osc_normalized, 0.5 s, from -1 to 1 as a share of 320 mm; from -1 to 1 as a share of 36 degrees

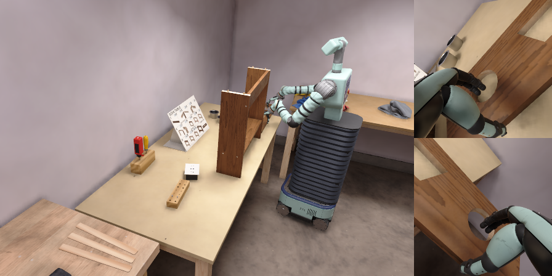R 548 -323 764, -1 0 -100, 99 14 -1, 62, tips 13 2 104, 18 77 106, 4 77 105. L 493 44 764, 0 1 -100, -99 -14 0, 62, tips 13 -2 104, 18 -77 105, 4 -76 105. Base. Camera -206 2222 1787, 44 -77 -47, -86 -51 4

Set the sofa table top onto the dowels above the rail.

[-0.005, -0.001, -0.086, -0.006, -0.009, 0.000, -0.54, 0.000, 0.000, 0.000, 0.000, 0.000, 0.000, 0.000, 0.000, 0.000, -0.002, 0.000, -0.086, -0.004, -0.010, 0.001, -0.54, 0.000, 0.000, 0.000, 0.000, 0.000, 0.000, 0.000, 0.000, 0.000, 0.000, 0.000, 0.000]
